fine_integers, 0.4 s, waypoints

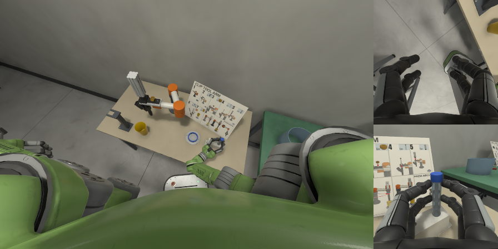R 359 -259 845, 57 -82 0, -82 -57 0, 14, tips 18 -13 147, 18 17 146, -18 16 146, -18 -14 146. L 267 616 1119, 0 0 -100, 44 -90 0, 65, tips 18 40 146, 18 -40 146, -18 -40 146, -18 40 146. Base. Camera 95 -4 1656, 45 -4 -89, -9 -100 0
35946,-25900,84511,16432,-8558,16399,1420,1839,-1301,14665,1842,1719,14640,-1842,1648,14621,-1842,-1418,14571,26668,61565,111944,-30584,-7158,-68,6476,1844,4028,14623,1842,-4049,14631,-1842,-4038,14625,-1842,4010,14647,0,0,0

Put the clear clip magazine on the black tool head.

35920,-25844,89310,16413,-8537,16438,30,1838,362,13913,1842,-658,13594,-1842,-687,13548,-1842,659,13574,26613,61576,111919,-30583,-7148,-65,6533,1844,4071,14625,1842,-4073,14632,-1842,-4131,14622,-1842,4076,14650,2,1,-1
